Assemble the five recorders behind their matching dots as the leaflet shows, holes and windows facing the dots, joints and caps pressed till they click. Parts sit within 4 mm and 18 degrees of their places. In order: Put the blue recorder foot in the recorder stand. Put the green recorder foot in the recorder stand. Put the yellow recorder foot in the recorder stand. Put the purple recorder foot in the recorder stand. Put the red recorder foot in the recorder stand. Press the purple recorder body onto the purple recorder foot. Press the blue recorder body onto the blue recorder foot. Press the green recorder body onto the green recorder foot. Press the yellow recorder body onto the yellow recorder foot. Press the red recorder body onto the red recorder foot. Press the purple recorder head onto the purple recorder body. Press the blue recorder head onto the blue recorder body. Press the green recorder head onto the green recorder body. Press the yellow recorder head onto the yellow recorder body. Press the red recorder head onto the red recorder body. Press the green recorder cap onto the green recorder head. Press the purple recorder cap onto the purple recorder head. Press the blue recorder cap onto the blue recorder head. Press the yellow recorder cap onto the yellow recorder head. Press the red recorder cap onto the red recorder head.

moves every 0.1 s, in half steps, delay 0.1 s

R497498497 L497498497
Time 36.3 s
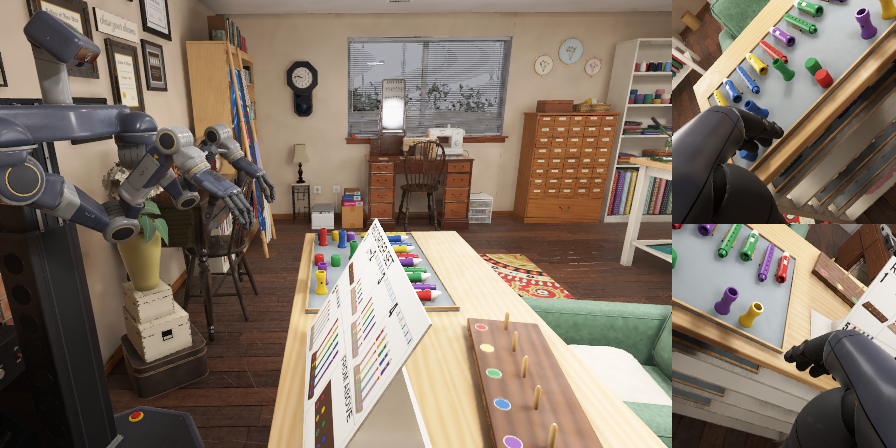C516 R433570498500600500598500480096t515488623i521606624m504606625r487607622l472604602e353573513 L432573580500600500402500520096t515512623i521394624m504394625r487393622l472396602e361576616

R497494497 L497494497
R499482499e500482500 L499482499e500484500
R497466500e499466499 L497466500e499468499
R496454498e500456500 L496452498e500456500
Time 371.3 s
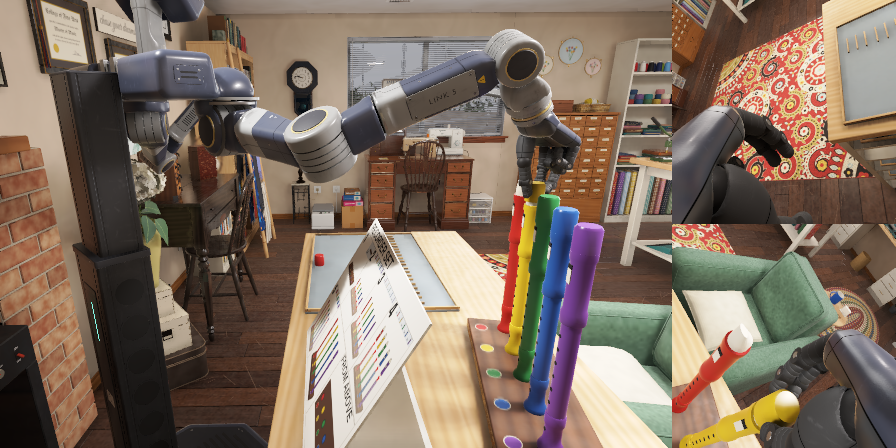C516 R588534424502600501586498551023t515526624i524564625m506564625r490543556l478541551e495513409 L427539610500600500410499456050t515485624i523421626m507421625r490459566l479461559e348541603

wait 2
R496500501t502529490i498485495m499484493
R497504500t503531489m499483493
R497510500t503531488
R497512500
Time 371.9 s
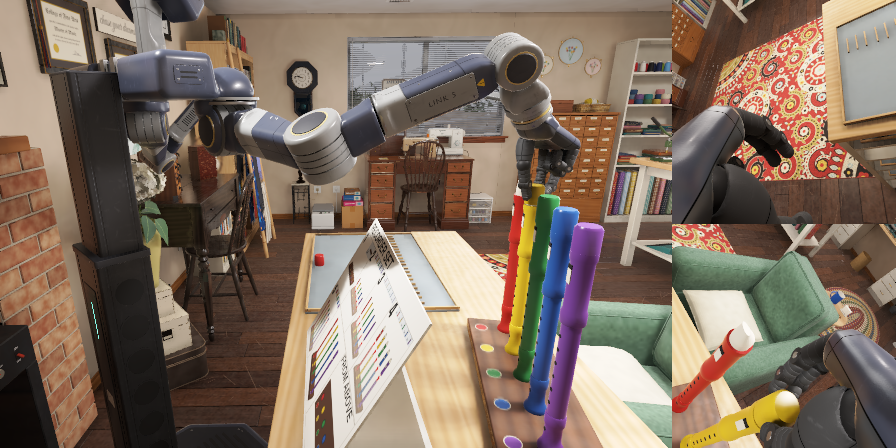C516 R588535424502600501586498551022t515526625i524564625m506564625r490543556l478541551e495513409 L427539610500600500410499456050t515485624i523421626m507421625r490459566l479461559e348541603

R497514500
R499518499
R499522499
R500522497
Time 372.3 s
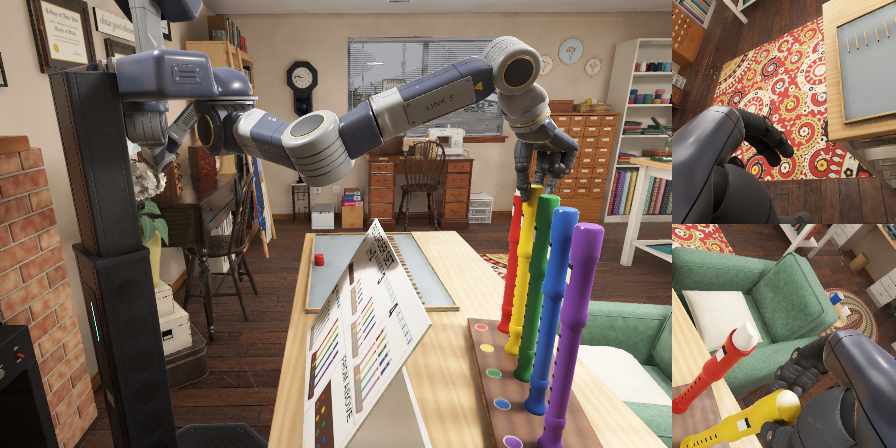C516 R588536424503600501586497551022t515527624i524564625m506564625r490543556l478541551e495515409 L427539611500600500410500456050t515485624i523421626m507421625r490459566l479461559e348541603

hold
hold
R500514494
R499506496
R500500497
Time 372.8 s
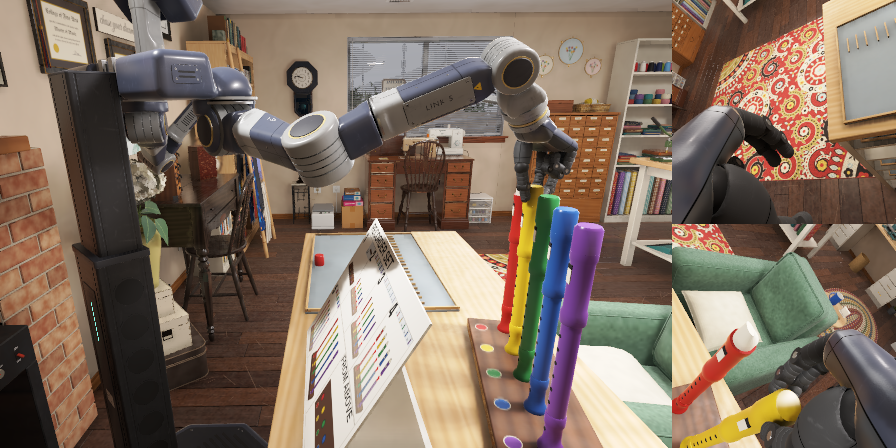C516 R588536424503600501586497551022t515527624i524564625m506564625r490543556l478541551e495515409 L427539611500600500410500456050t515485624i523421626m507421625r490459566l479461559e348541603

R500496497
R497492497
R496488498
hold
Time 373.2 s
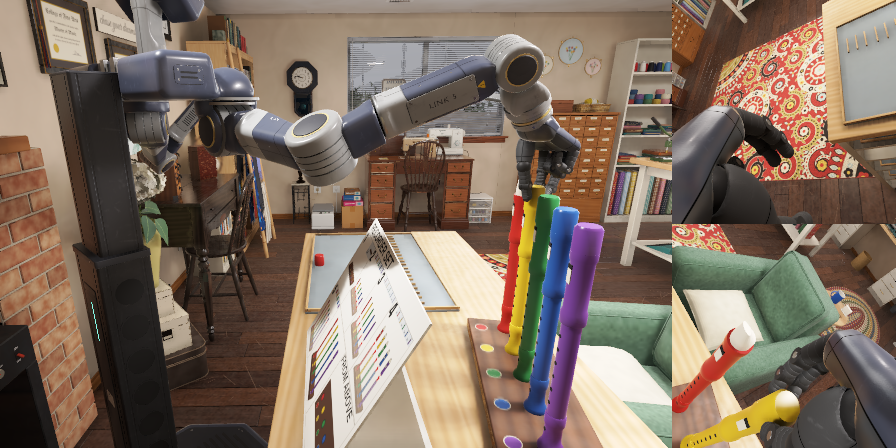C516 R588535424502600501586498551022t515527624i524564625m506564626r490543556l478541551e495514409 L428539610499600500410499456050t515485624i523421626m507421625r490459566l479461559e348541603

hold
hold
hold
R496502498t502523493i498488496m500487495
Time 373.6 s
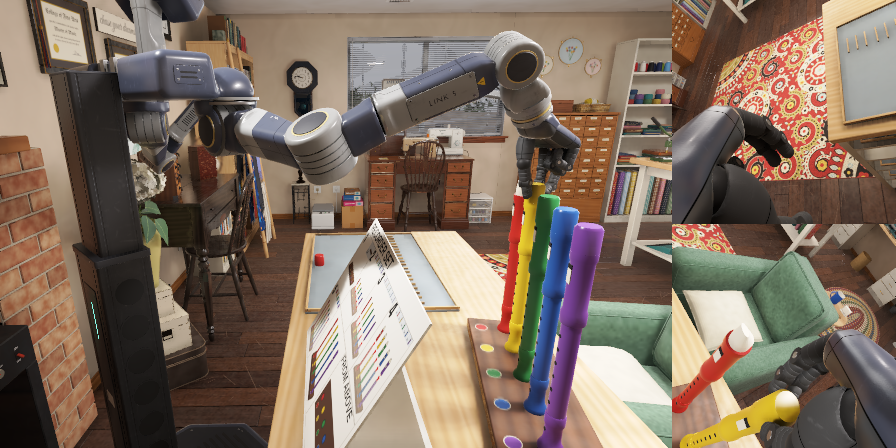C516 R588534424502600501586498551022t515527624i524564625m506564626r490543556l478541551e495513409 L427539610500600500410499456050t515485624i523421626m507421625r490459566l479461559e348541603

R496506498t500508498i499496499m500495498
Rt500499500i500501500m500501500
R496496501t500498500i500502500m500502500
Rt500498500i500503500m500503500
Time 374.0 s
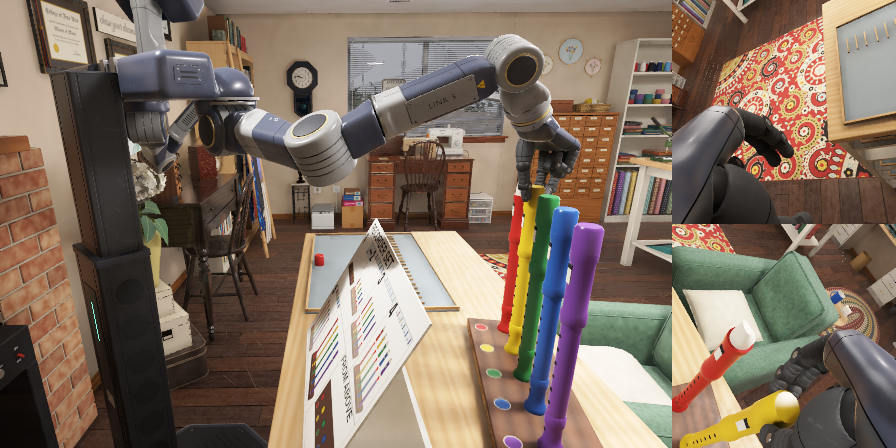C516 R588535423502600501586498551026t515524624i524565625m506565626r490543556l478541551e495514409 L427539610500600500410499456050t515485624i523421626m507421625r490459566l479461559e348541603

R497492500t500497500i500504500m500504500
R497470500t500491500i500511500m500512500r500500503l500499503
R494444503t500490500i500513500m500513500r500499503e507462504 Le500500500
R484426515m500509499r500498507l501498506e501454501
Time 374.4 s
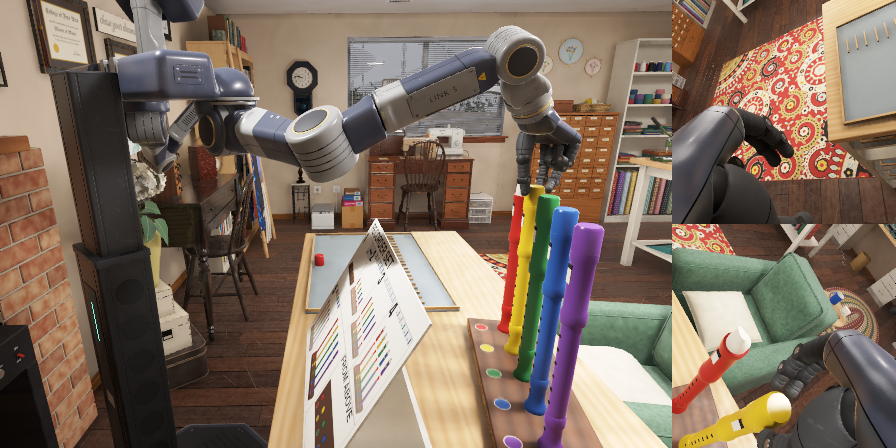C516 R588531424502600501586497552041t515518625i524574625m506575626r490542557l478541552e495513409 L427539610500600500410499456050t515485624i523421626m507421625r490459566l479461559e348541603

R470416532i500504500r500499503l501499503
R452420554500498500500t500499500r500500502
R438430571500496500500r500500502l500500502
R430446581500496500500e480484485
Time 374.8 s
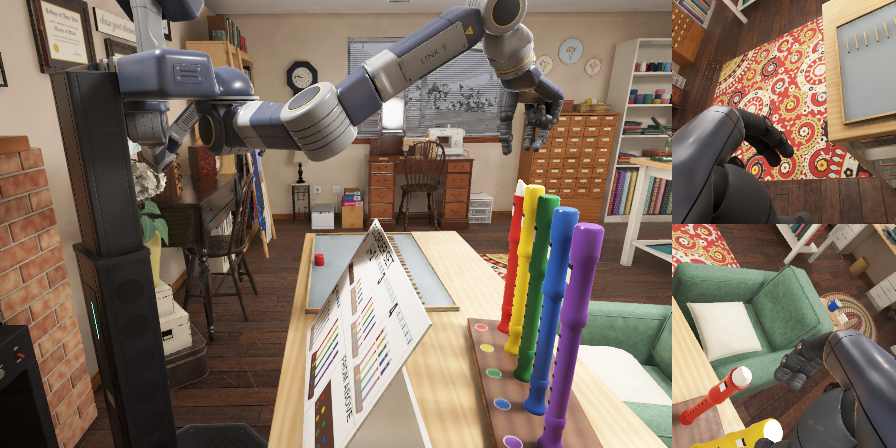C516 R581514433503600501585497552052t515513624i524580625m506580625r490541562l479539556e494504408 L427539610500600500410499456050t515485624i523421626m507421625r490459566l479461559e347541603

R425460586500496500500r500500502e480486485
R422476592501494501500r500500502l500500502e483492488
R420488593501494501500
R422502592500496503500
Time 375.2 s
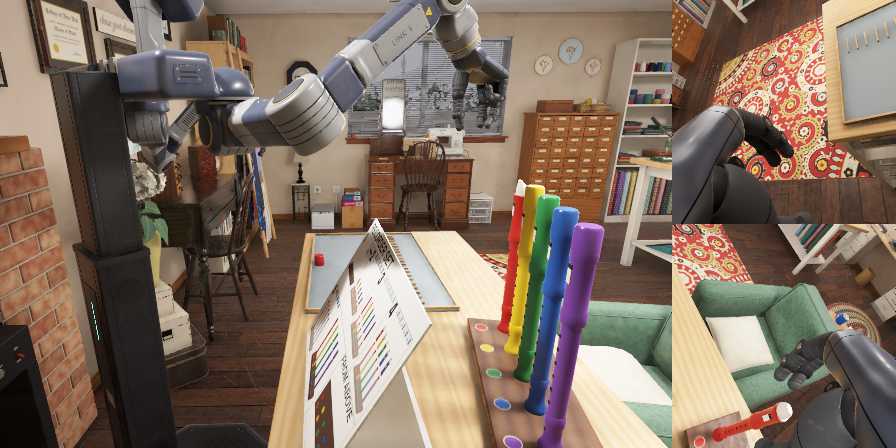C516 R565507452503600500583498555052t515513624i524580625m506580625r490541565l478539559e490502405 L427539610500600500410499456050t515485624i523421626m507421625r490459566l479461559e348541603

R423512593501494501500r500499501e499504499
R425522592501494501500
R425528589501496501500
R426536588501496501500e513508507
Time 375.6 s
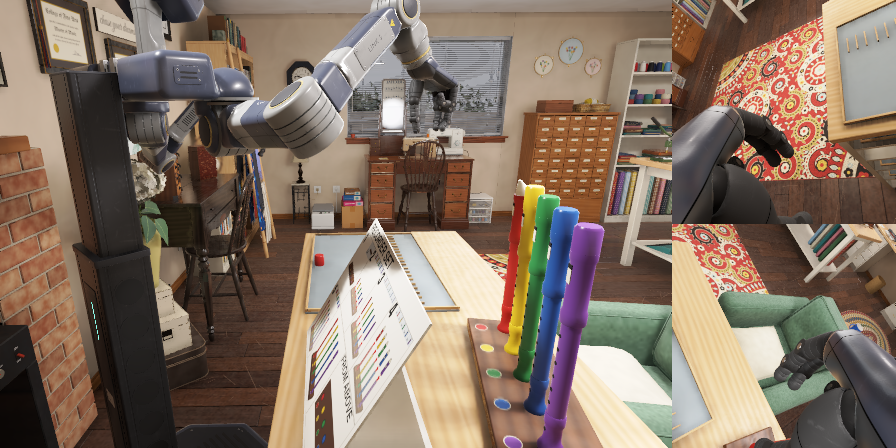C516 R548510473502600500581498558052t515513624i524580625m506580625r490540566l478539559e489503404 L427539610500600500410499456050t515485624i523421626m507421625r490459566l479461559e348541603

R427544586501494501500e515500513
R428550583501494501500
R430554581501494501500
R433560578e532502528
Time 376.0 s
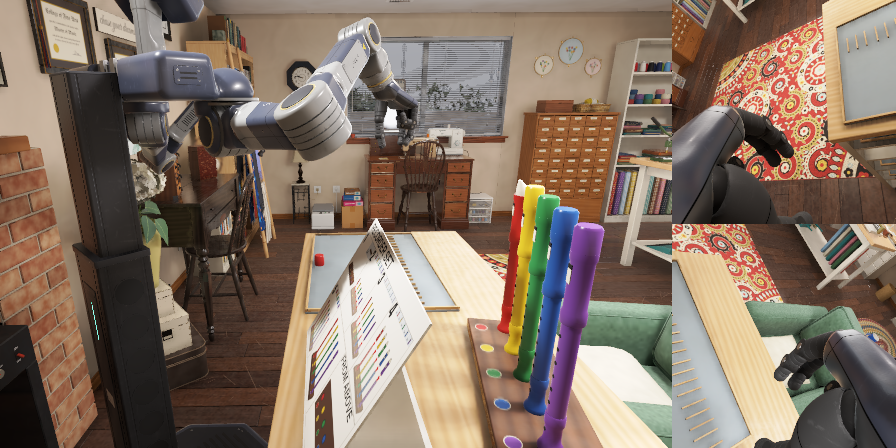C516 R533521492502600500579498561052t515513624i524580625m506580625r490540566l478539559e492504407 L427539610500600500410499456050t515485624i523421626m507421625r490459566l479461559e348541603

R435566576500496500500e536496535
R436568575500494500500e542496543
R439572572501494501500
R441576568501496501500
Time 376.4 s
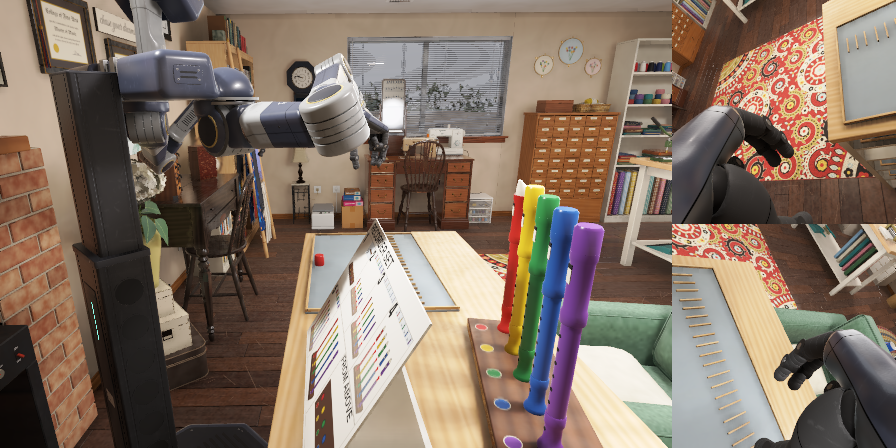C516 R519536510501600500577499564052t515513624i524580625m506581625r490540566l478539559e500504414 L427539610500600500410500456050t515485624i523421626m507421625r490459566l479461559e348541603

R442580567500496500500
R443582565500496500500
R446584563501496501500e546526586
R448588558501494501500e538536588 Le499500499
